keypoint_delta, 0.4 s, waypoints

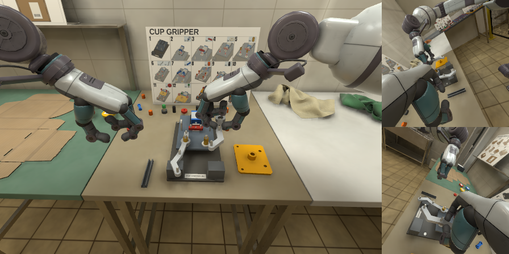R 75 286 380, -1 100 -4, -96 0 26, 1, tips 24 42 132, 27 71 135, 9 56 78. L -177 278 322, 0 100 0, -99 0 -15, 12, tips 24 -36 133, 26 -81 135, 9 -55 93. Base. Camera 392, 0 60 80, 100 0 0

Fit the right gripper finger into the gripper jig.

R474519479502499504510499489t501509496i502491495m500500500 L500501500t500501500i500500500m500500500
